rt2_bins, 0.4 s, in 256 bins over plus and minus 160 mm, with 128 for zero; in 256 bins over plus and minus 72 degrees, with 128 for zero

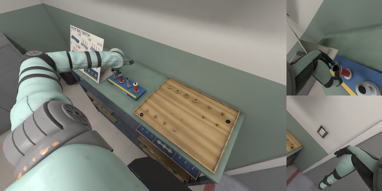R 405 -351 508, 0 0 -100, 100 0 0, 81, tips 13 -10 103, 18 89 104, 3 90 105. L 427 569 92, 0 0 -100, -38 -93 0, 12, tips 14 -22 90, 14 -57 92, 5 -37 62. Base. Head 40 47. Camera 98 52 583, 45 44 -77, 64 -76 -6

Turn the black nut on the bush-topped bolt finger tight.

0 128 128 128 128 128 128 0 128 128 128 128 128 128 128 128 128 128 128 128 128 128 128 239 129 124 128 129 132 128 128 128 128 128 128 128 128 128
